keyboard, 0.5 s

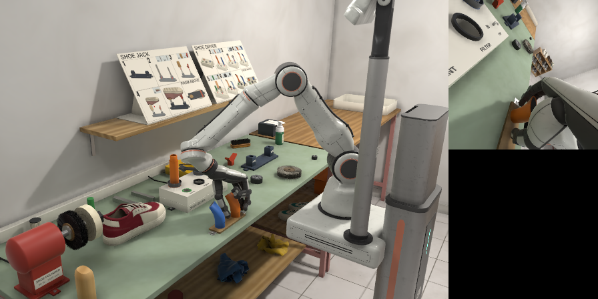R 42 725 1422, 26 94 -23, 72 -3 69, 58, tips 21 26 176, 34 106 178, 9 106 178, -14 57 94, -30 55 85. Base. Camera 762, 0 32 95, 100 0 0

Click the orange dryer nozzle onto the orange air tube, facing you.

> x16 thumb 0 4 0 index 0 -5 0 middle 0 -4 0
